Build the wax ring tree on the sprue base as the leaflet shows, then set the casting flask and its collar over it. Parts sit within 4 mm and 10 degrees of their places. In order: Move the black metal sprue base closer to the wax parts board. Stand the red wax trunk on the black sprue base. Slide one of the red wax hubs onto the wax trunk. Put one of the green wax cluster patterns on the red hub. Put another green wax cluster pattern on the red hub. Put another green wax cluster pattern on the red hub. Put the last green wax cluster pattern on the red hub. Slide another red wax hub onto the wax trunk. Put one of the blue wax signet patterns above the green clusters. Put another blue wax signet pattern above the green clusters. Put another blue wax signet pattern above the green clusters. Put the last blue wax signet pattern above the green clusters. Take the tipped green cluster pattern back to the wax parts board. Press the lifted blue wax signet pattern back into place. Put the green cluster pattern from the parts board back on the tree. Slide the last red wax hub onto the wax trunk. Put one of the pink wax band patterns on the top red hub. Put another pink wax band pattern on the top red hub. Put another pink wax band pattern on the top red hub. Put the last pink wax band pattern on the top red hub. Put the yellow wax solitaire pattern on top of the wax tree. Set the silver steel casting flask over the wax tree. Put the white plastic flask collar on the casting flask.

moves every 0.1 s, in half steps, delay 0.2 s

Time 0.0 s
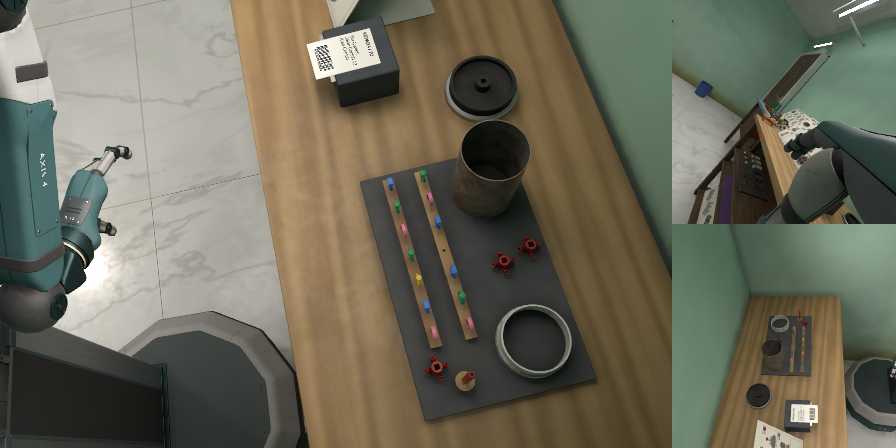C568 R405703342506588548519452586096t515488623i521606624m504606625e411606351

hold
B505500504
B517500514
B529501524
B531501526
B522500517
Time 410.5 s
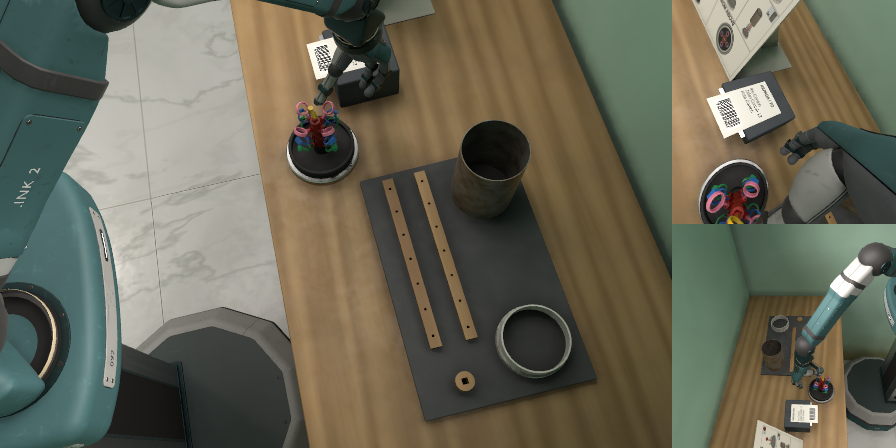C568 R495700379459588478573547549091t515493624i524600625m507599625e456577327

R520492469521528486500
R520494467521526487500
R519496465521526487500
R517498465523526488500
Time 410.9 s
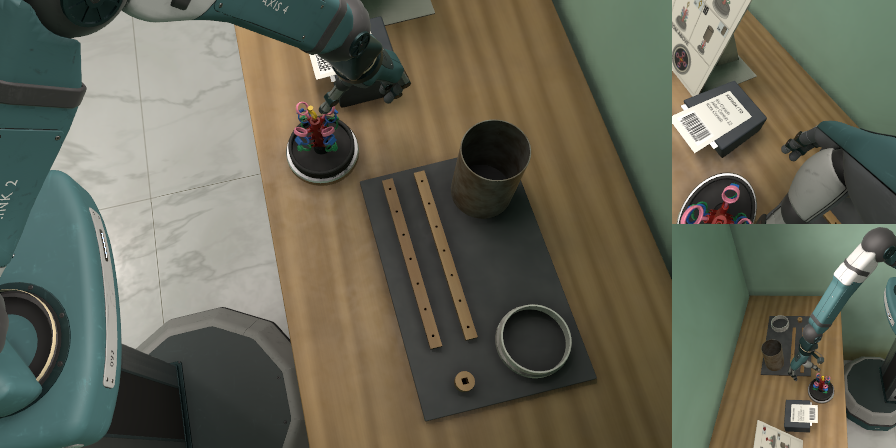C568 R499698374466594501587531539094t515492624i523601625m507601625e455570321

R517500465525526486500
R517502463525526488500
R515502463523526488500
R513502463525526488500
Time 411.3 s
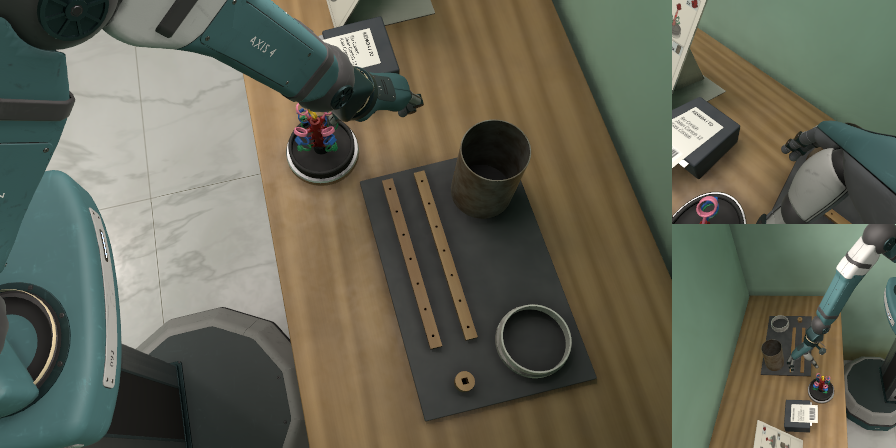C568 R503698367477594524595517525094t515492624i523601625m507601625e456567316

R513504461525526488500
R515506461525524488500
R515506461525524488500
R513508459527524490500
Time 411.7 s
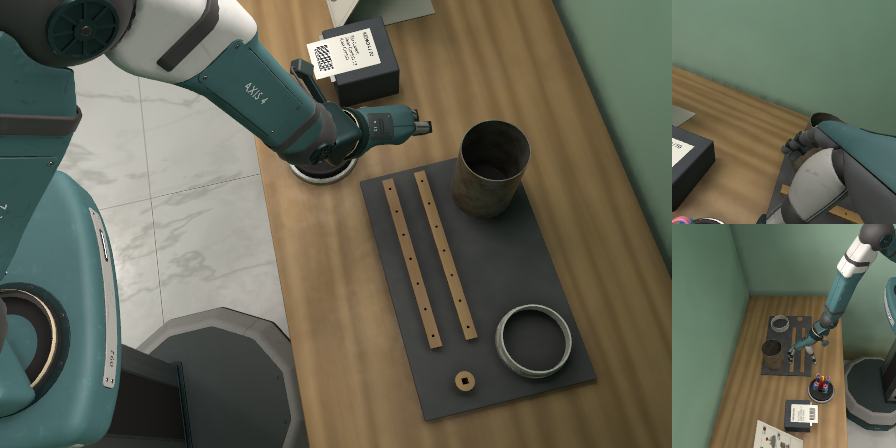C568 R507698359494588547600503507094t515492624i523601625m507601625e459568313

R513508461527524490500
R515510461527524488500
R517510461529522488500
R519510461529522488500
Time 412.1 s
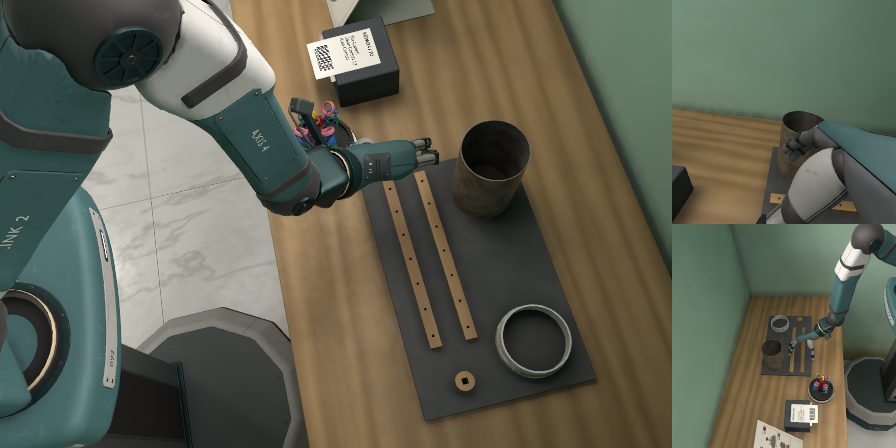C568 R510699352508578561600497491094t515492624i523601625m507601625e466574312

R521510463529522488500
R523508466529520488500
R526508468531520488500
R530510468531520488500
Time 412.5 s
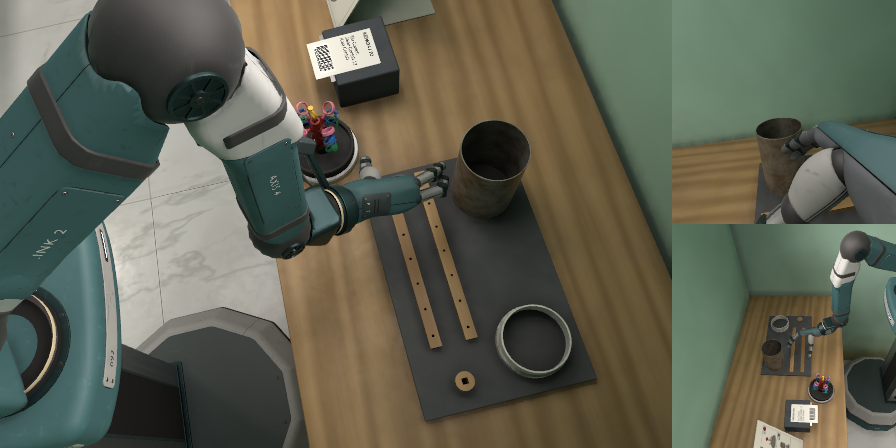C568 R515700345525562574596493474094t515492624i523601625m507601625e474584311

R534510470531518488500
R540508473533518490500
R544506477533516490500
R549508482533514488500
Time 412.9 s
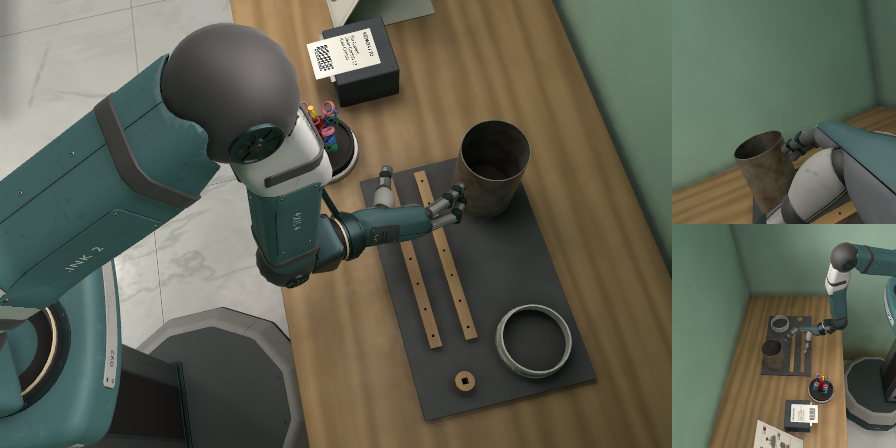C568 R524701339541538583591494458094t515492624i523601625m507601625e481596309

R553508484533512488500
R551510488529510490500
R547510493525506494500
R536510499516504495500
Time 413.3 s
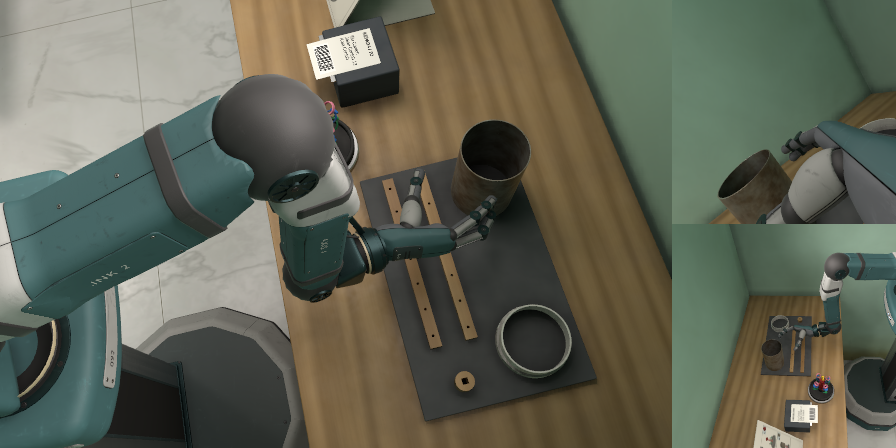C568 R535702337550515586587498450094t515492624i523601625m507601625e486608307

R524512504510502497500
R512508503
hold
hold
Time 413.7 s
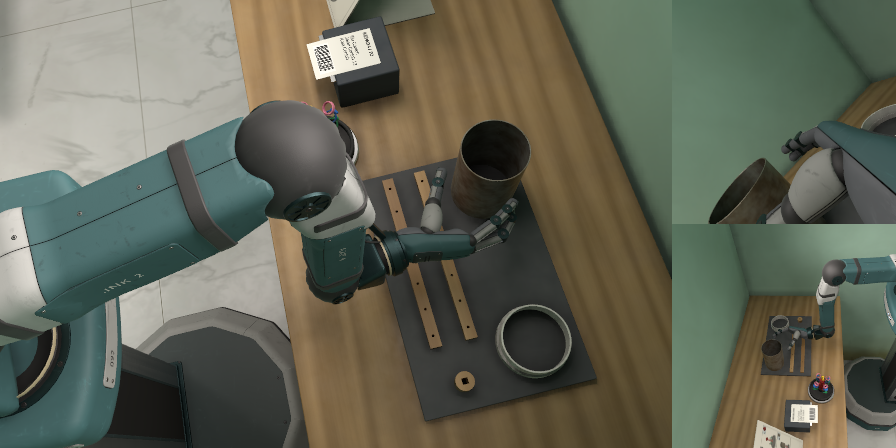C568 R540704338551508586586500449094t515492624i523601625m507601625e487614307

R500500498
hold
Rt500497499i500505498m500502499
Rt499487495i499515493m499510496
Rt499479489i498519489m498521490
Rt501476485i498523484m498523487
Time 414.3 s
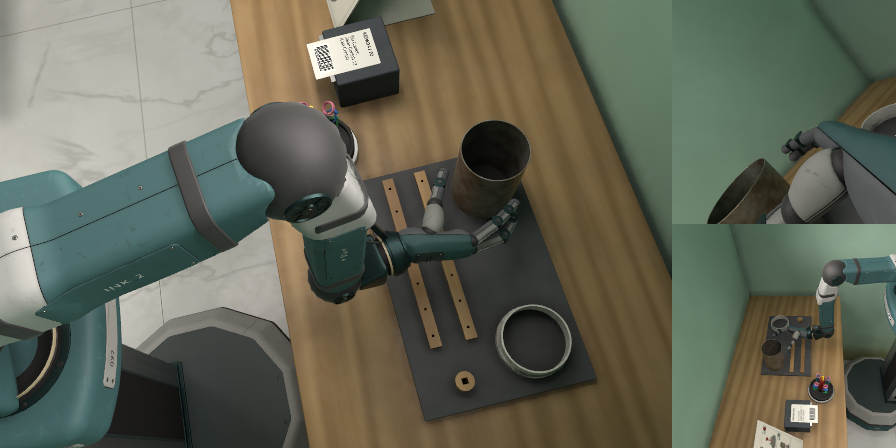C568 R540704338551509586586500449096t515491624i524603625m507602625e487614307

Rt499483487m498516490
Rt500491492i499510492m499512491
Rt500496495
Rm500504497
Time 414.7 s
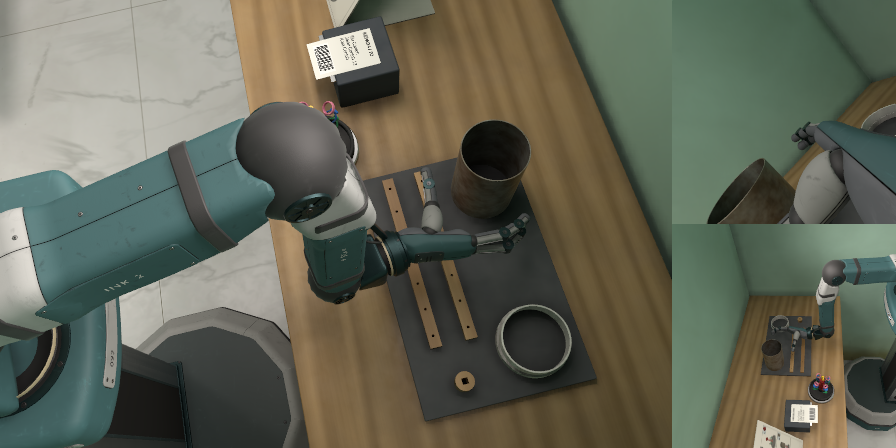C568 R540704338551509586586500449096t514465608i521628608m504626611e487614307

R500500502t501503503i500494505m500495504
R507502513500498500500t500511509i500490509m500489509
R514506525500496500500t500504504i500499500m500499500
R519508538500494500500i500496503m500497503
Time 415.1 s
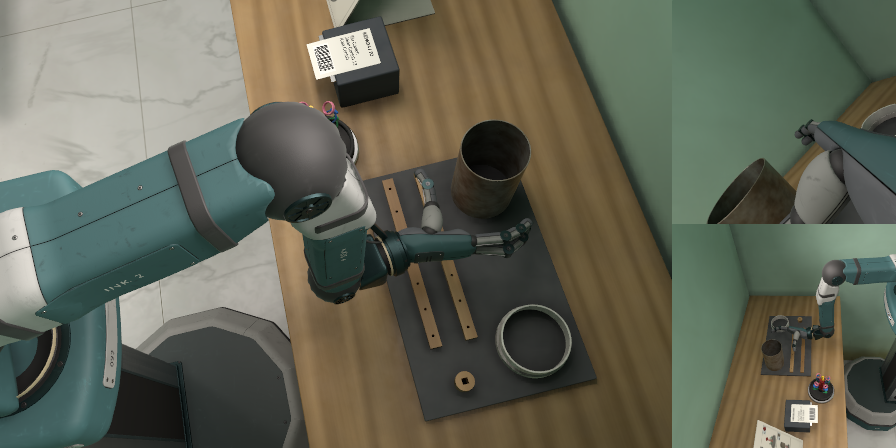C568 R540704338551509586586500449096t515465608i521627610m504628611e487614307

R523508544500494500500t500501501i500496503m500496503
R525508544500494500500i500496504m500496504
R523510540500494500500t500503502i500497503m500496503
R516508531t500503502
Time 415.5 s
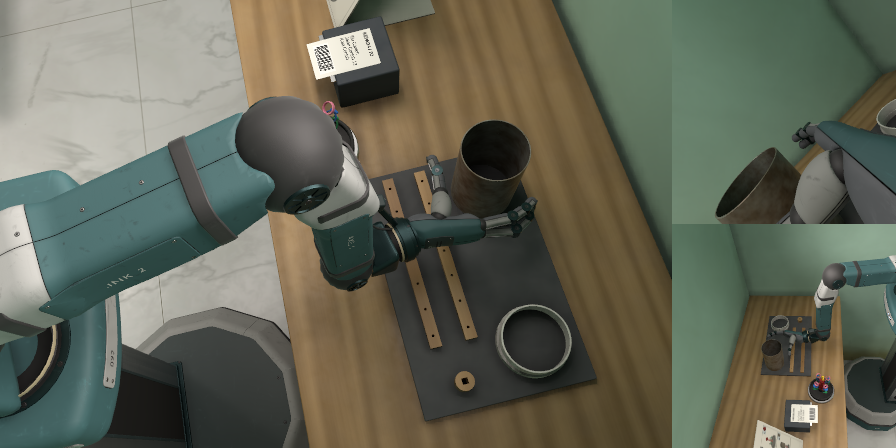C568 R544706347547508588588500453096t515470613i521621615m504622616e485617311

R511504521
R505502508t500499500i500498501m500499501
R502500502500500500500t500501500i500497501m500498501
Ri500500499m500499500
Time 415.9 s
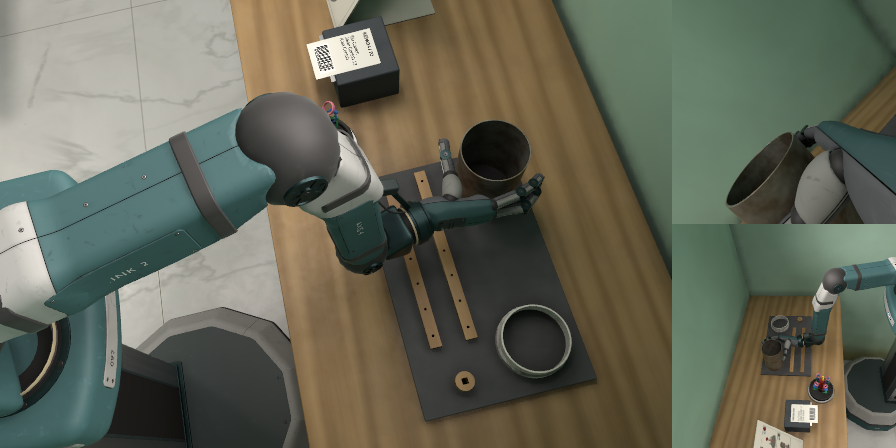C568 R548707353545508589589500455096t515474615i521619616m504620617e485619312

Ri500501499m500500499
Rt500502502i500496503m500495503
Rt500504503i500496503m500496503
Rt500504503i500495503m500496503
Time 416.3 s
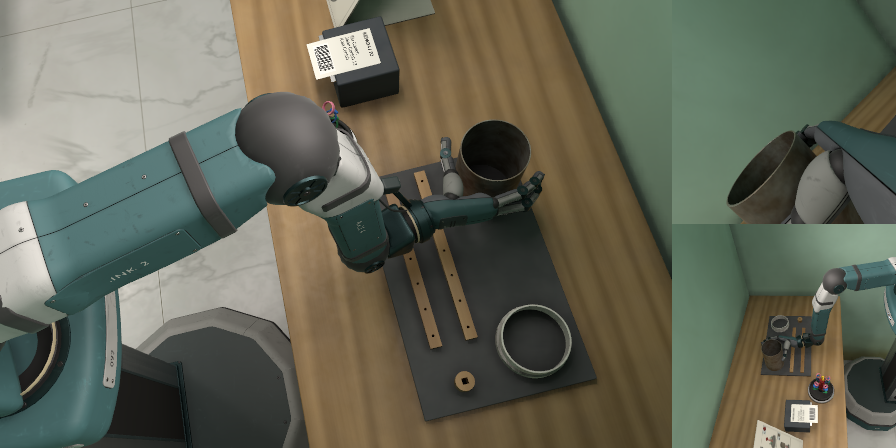C568 R548707353545508589589500455096t515475615i521618617m504618618e485619312

Rt500504502i500494503m500496503
Rt500504502i500495503m500496503
Rm500495503
Rt500502502i500496503m500495503
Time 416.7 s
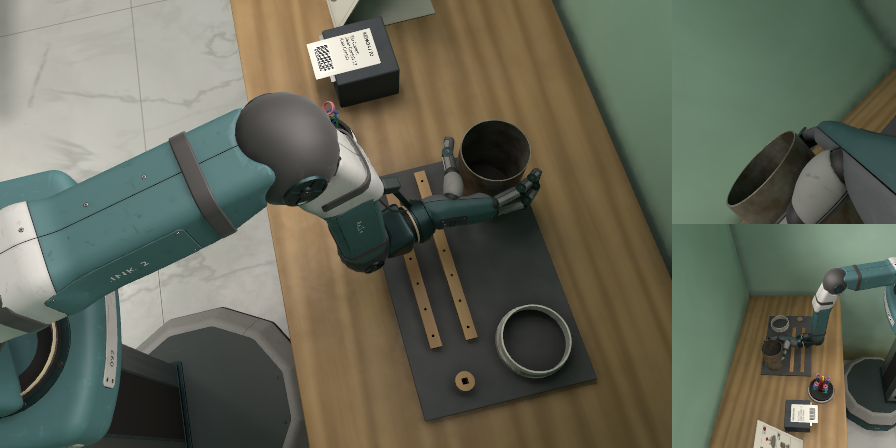C568 R548707353545508589589500455096t515480619i521610621m504612623e485619312

Rt500502501i500495502m500495502
Rt500505503i500494503m500495502
Rt500507503i500499500m500495501
Rm500495501
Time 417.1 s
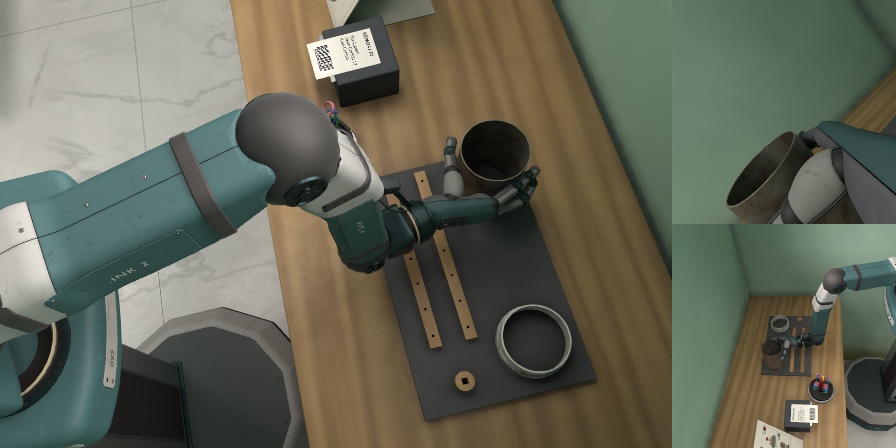C568 R548707353545508589589500455096t515483621i521607623m504606625e485619312

Rt500502501m500496500
Rm500496500
Rt500513503i500492503
Rt501529505i500483504m500492500
Rt501540504i500476505m500488501
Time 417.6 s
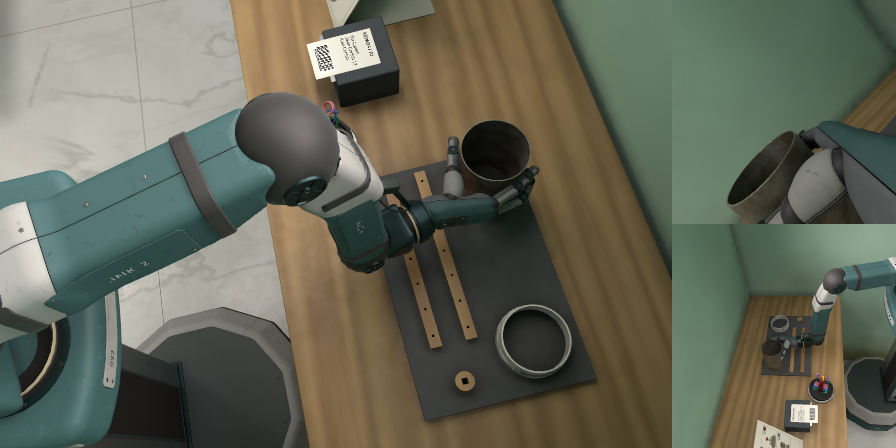C568 R547707353545508589589500455096t515486622i521608623m504603625e485619312

Ri500476505m500486501
hold
R502498500i499478504
R502496500
R502492500
R500486500
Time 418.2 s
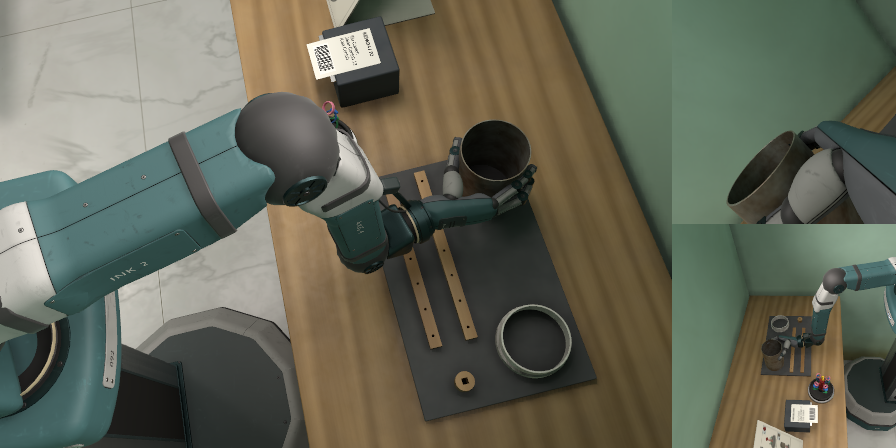C568 R547707353545508589589500455096t515492624i521604624m504602626e485619312

R500480500
R500474500
R500472500
R500474500t505533503i500480504
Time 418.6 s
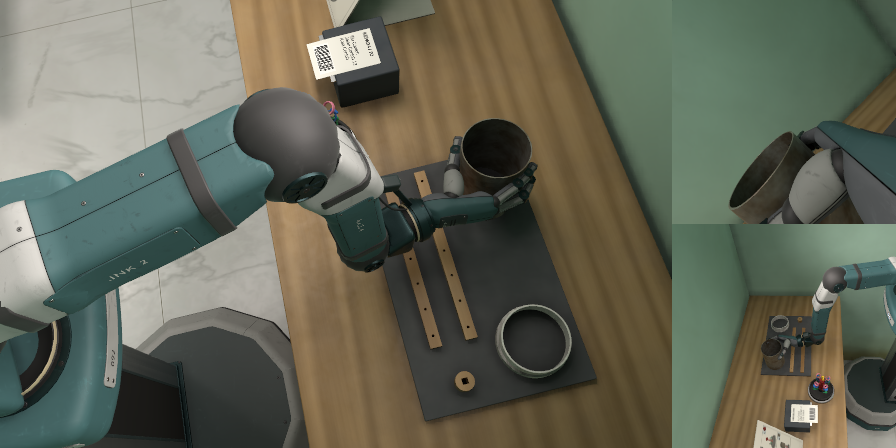C568 R548704353545508589589500455096t512492624i520604624m503602626e485616312

R500476500
hold
hold
hold
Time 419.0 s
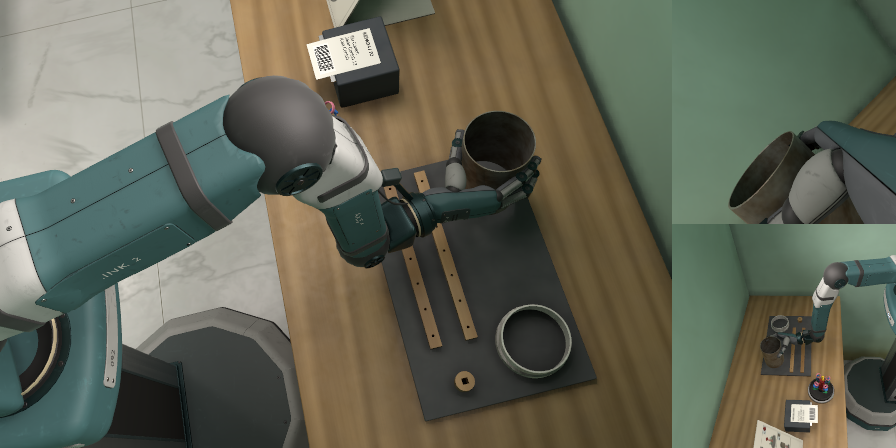C568 R548700353545508589589500455096t513492624i520604624m503602626e484612312

R494484502
R488470503500498500500
R469456508500496500500
R449450512500494500500
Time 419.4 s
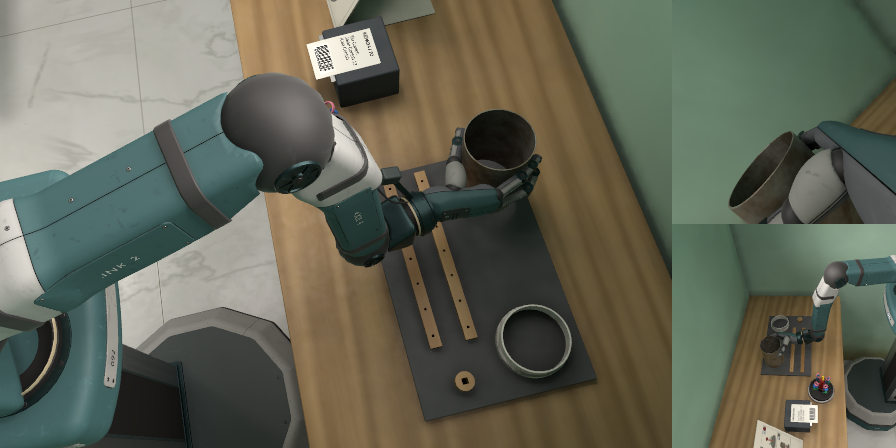C568 R547698353544508589590500455096t513492624i521604624m503602626e483609312

R431448517502490500500
R418450522502488500500t505533503i499479504m501486501
R412452522502488498500
R410454520504488498500
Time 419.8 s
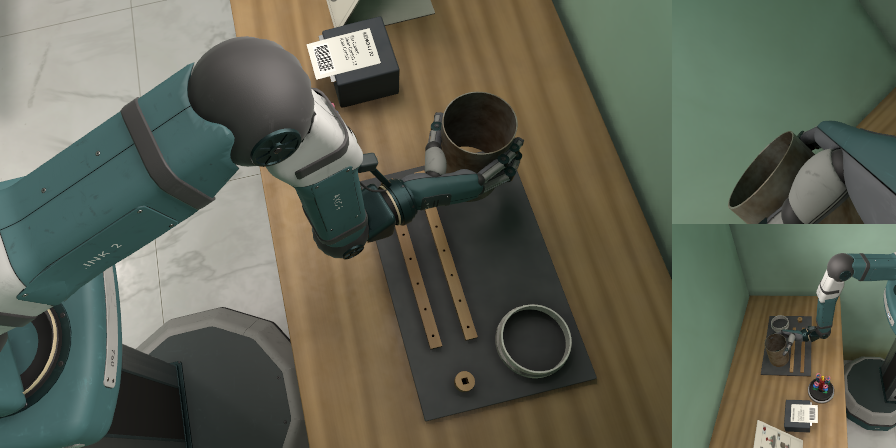C568 R535688356540508591592501460096t513492624i521604624m503602626e479597315

R410454520504486500500
R410452520502486500500
R414450520502486498500
R418452522504486498500
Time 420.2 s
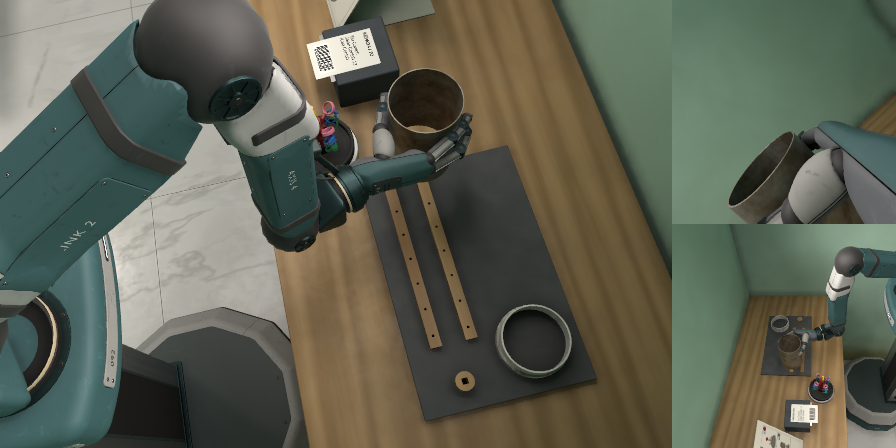C568 R514677360530507595595501470096t514492624i520604624m503602626e471588319

R428460521504486500500
R441468518502488500500
R457480513500492498500
R469490508500494498500
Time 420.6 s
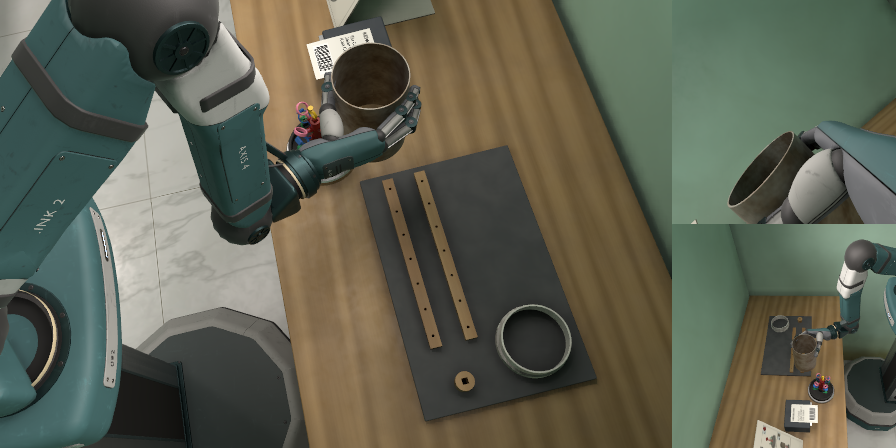C568 R499669363522505598598502478096t515492624i520604624m503602626e464580322

R484496505502496500500
R494498504
hold
hold
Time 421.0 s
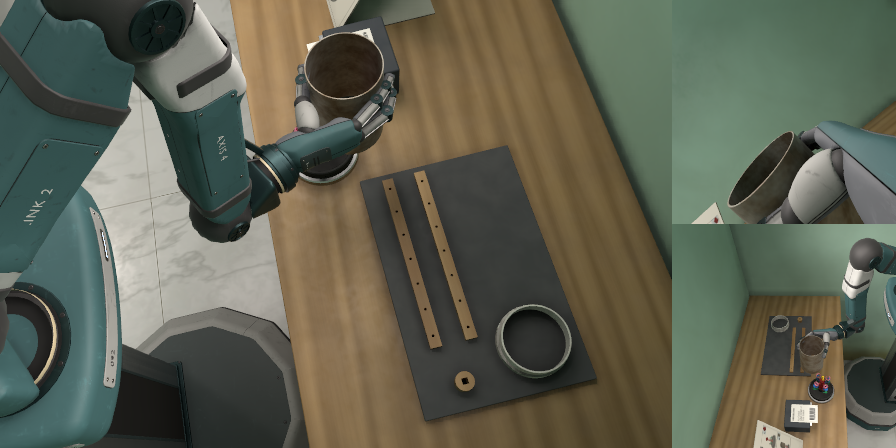C568 R495668364519504598598502481096t515492624i520604624m503602626e462580323

R489496507500496500500
R477496516500494498500
R462496525498490498500
R453498533498486498500t503532503i500480504m501485501
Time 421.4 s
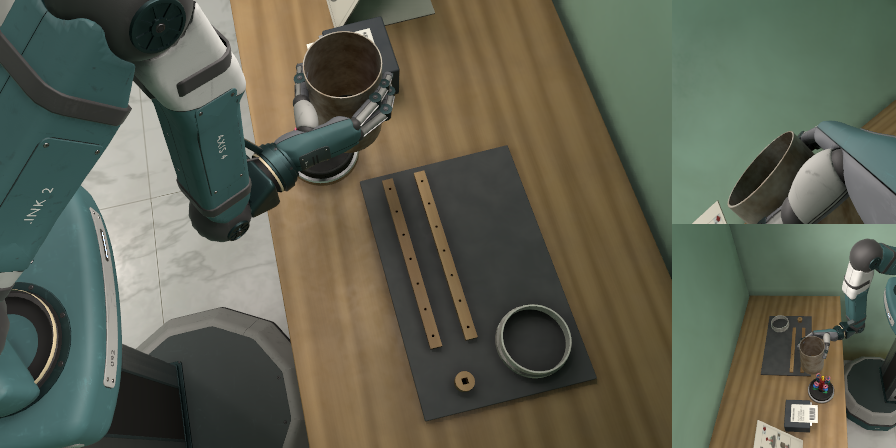C568 R493668365517504598598501483096t515492624i520604624m503602626e461580325

R453498535500486498500
R458500531500488500500
R470504522500490500500
R483512511
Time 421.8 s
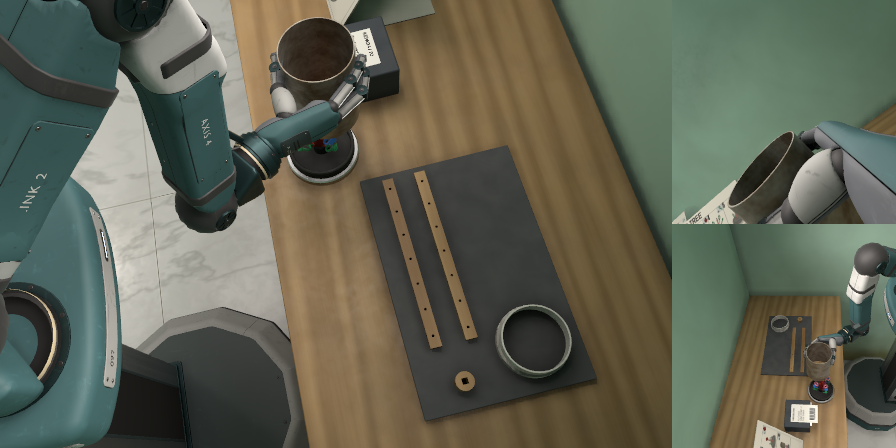C568 R483668373507504600600500493096t515492624i520604624m503602626e457581330

R492530503
R496546502
R500556502
R500562500
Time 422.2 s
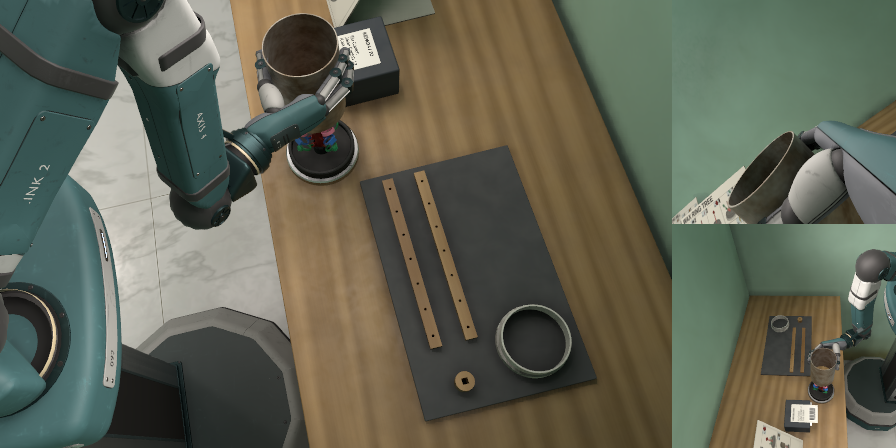C568 R480673374505504600600500495096t515492624i520604624m503602626e458588334

R498564498
R498564498
R500564498
R498560496500500498500
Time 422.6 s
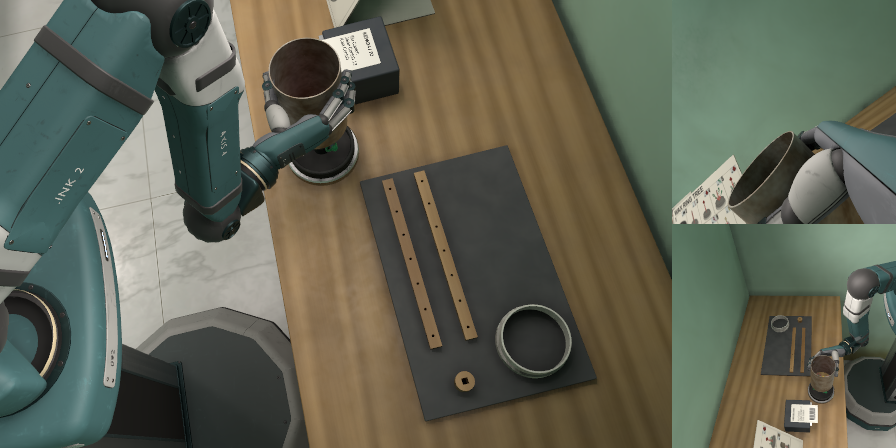C568 R480688375505504600600500495096t514492624i520604624m503602626e461603338

R498546496504500496500t502532503
R496530494506500496500
R498514496
hold
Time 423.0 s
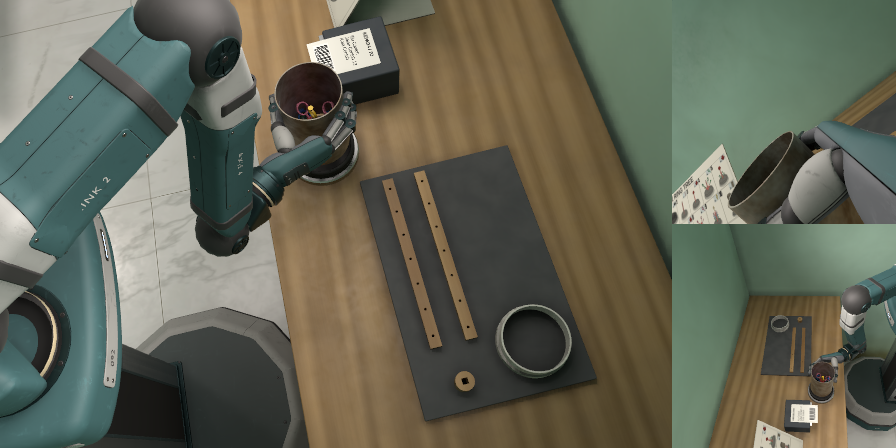C568 R480699374505501600600498495096t514492624i520604624m503602626e463616340

hold
hold
hold
R498500496502500498500
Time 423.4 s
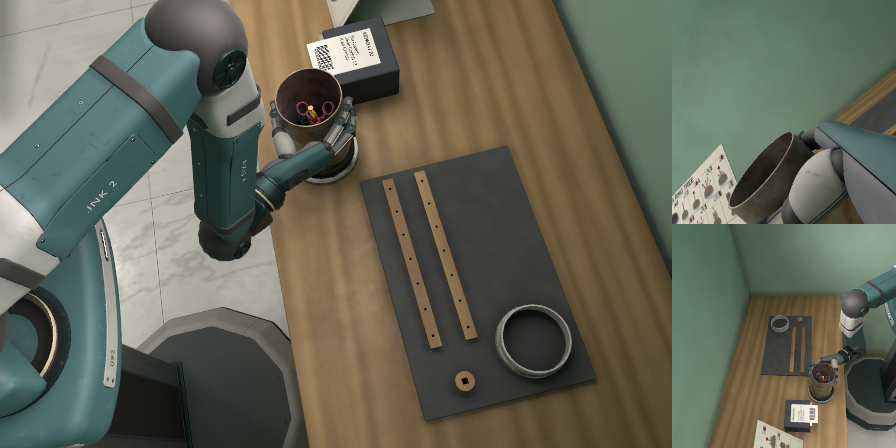C568 R480700374505501600600498495096t513492624i520604624m503602626e463617340

R498502496504500500500
R500502498504500500500
R500502498
hold
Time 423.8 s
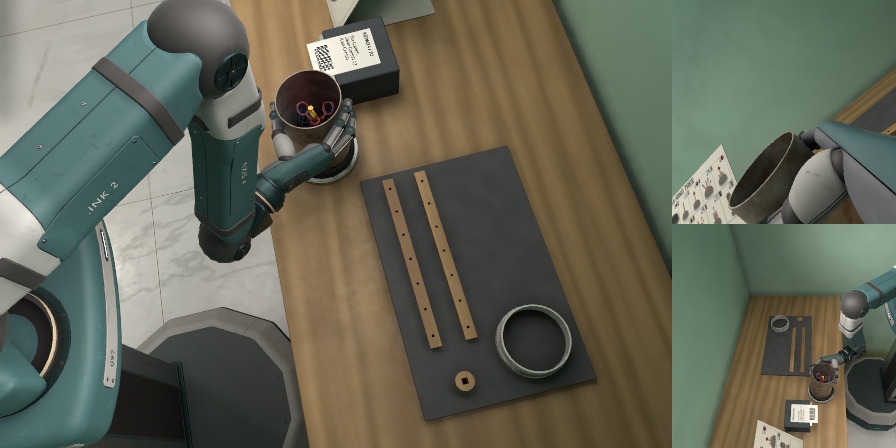C568 R480700374505499600600498495096t513492624i520604624m503602626e463619340

R498500498
R498500498
R498500498t505532503
R498498498
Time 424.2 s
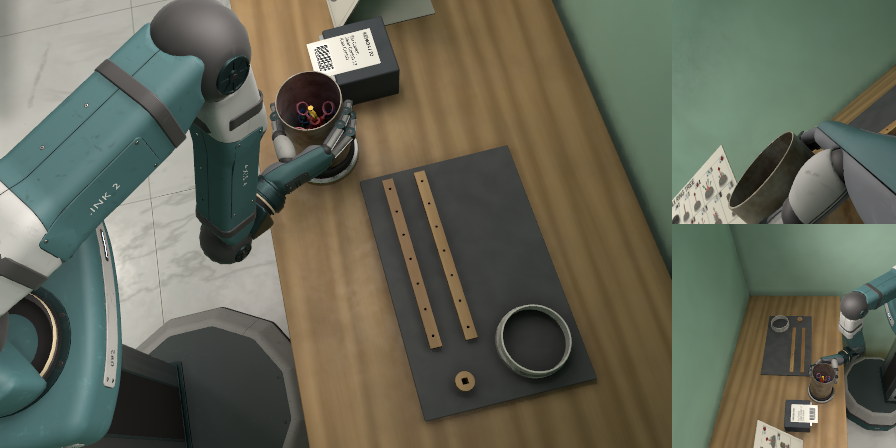C568 R480701373505499600600498495096t513492624i520604624m503602626e463620340

R498498498
hold
R500498500498500502500
R502498500496500504500
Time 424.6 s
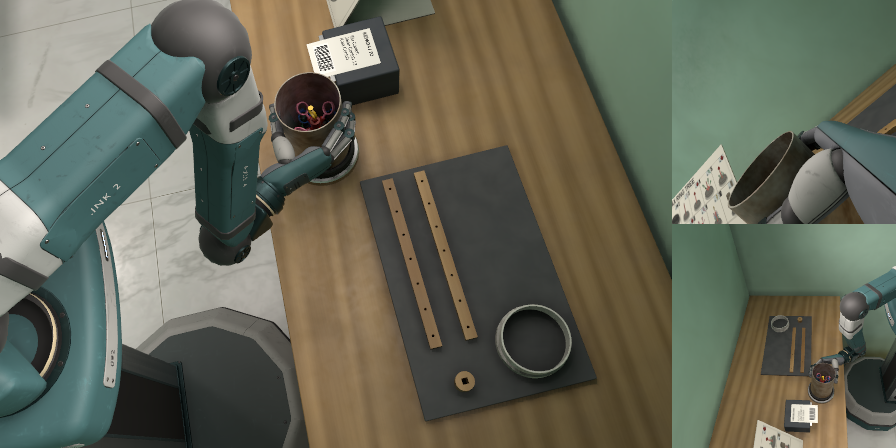C568 R479701373505499600600498495096t514492624i520604624m503602626e463620340

R502500502496500504500
R502500502496500504500
R502500504
R502500502498500502500
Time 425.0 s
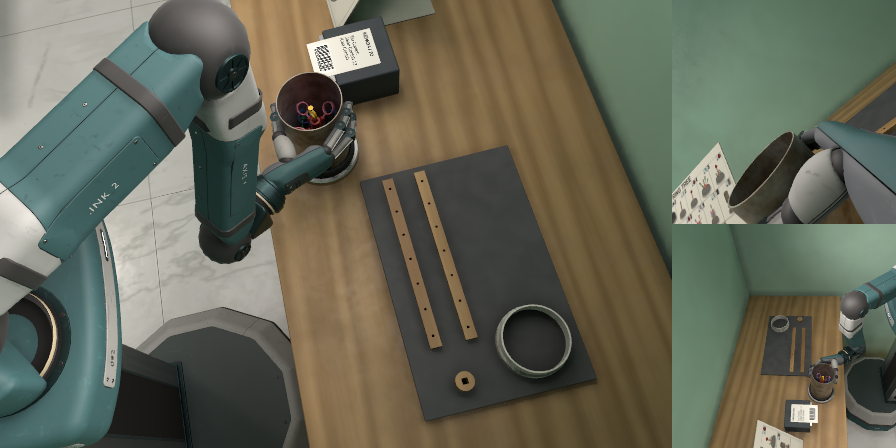C568 R480702374505502600600500495096t514492624i520604624m503602626e463618340

R502500502498500502500
hold
hold
hold
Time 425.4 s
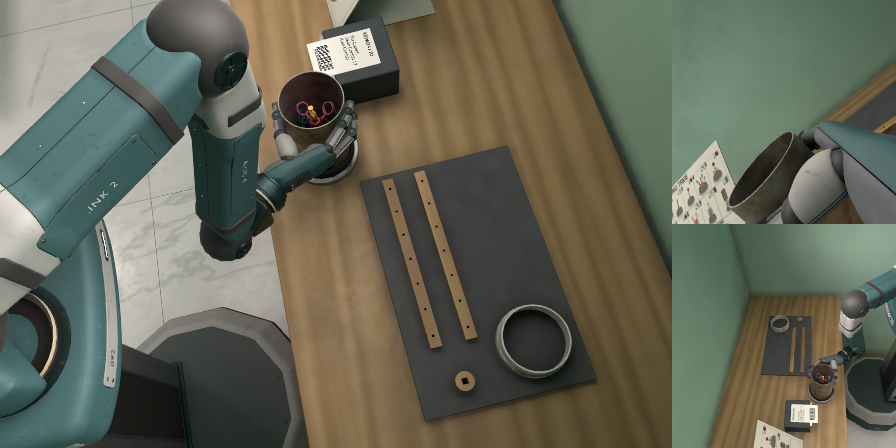C568 R480702374505503600600501495096t514492624i520604624m503602626e463618340

R500502498
R500508498
R500510500
R500508500
hold
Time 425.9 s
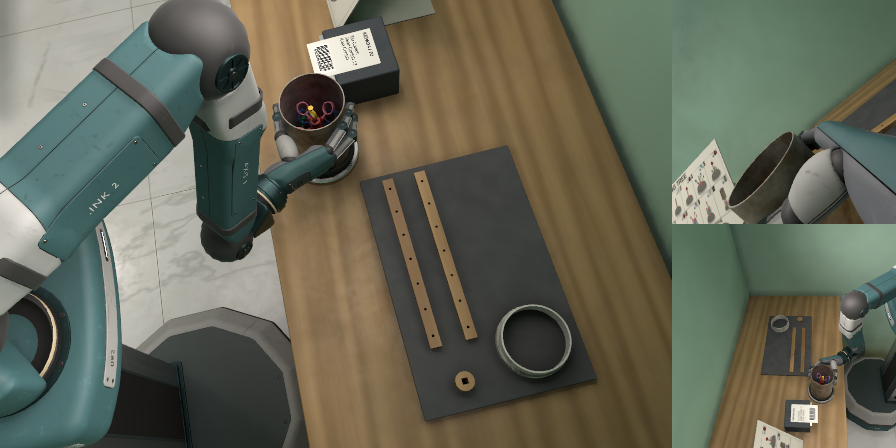C568 R480704374505503600600501495096t514492624i520604624m503602626e463619340

R498500498t502531503i499480504m502485501
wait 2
R500500498t501523503i499485503m501488500
Rt500508502i500495502m500496501
Rt500499500i500501500m500501500
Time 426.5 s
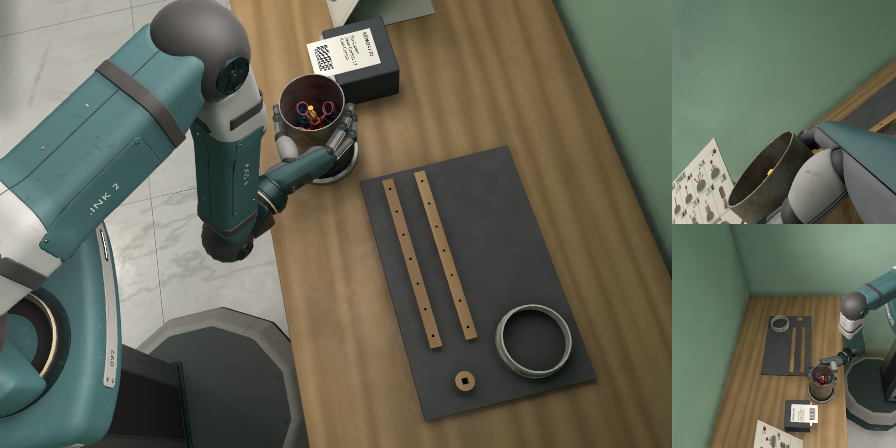C568 R480704374505503600600501495096t515490623i521606624m504602626e463620340

Rt500498500i500503500m500504499
Rt500497499i500503499m500505498
Rt501489494i500512493m500515491
Rt499487492i500512492m500512493
Rt499489492i500508494m500508496
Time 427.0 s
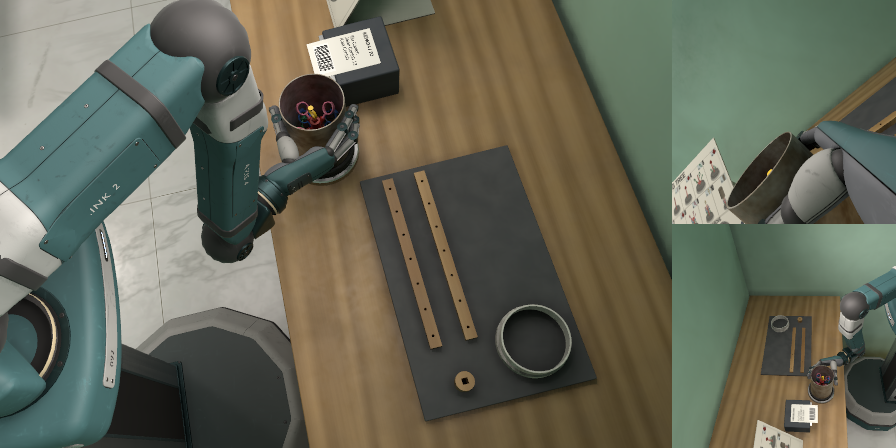C568 R480705374505503600600501495096t515482621i521611622m504608624e463620340

Rt499492494i500501499
Rt501501501i500497502
Rt504505503
Rt503504503i500498501
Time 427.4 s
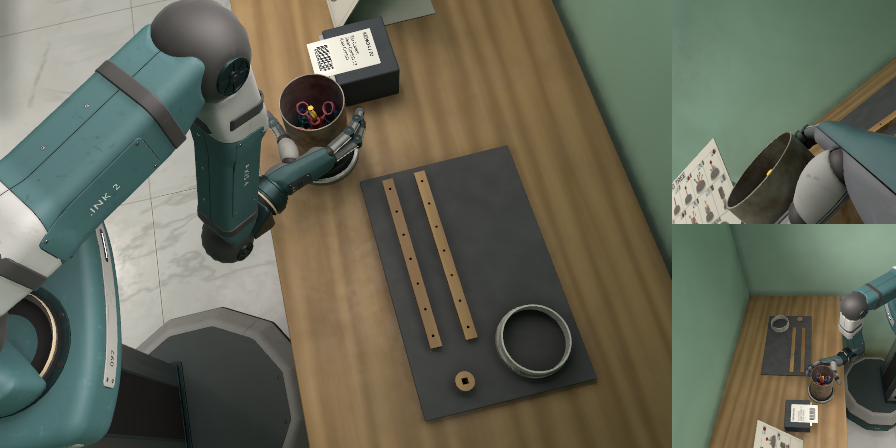C568 R480704374505503600600501495096t514471613i521618617m504617620e463620340

hold
Rt501501500
hold
R498500496
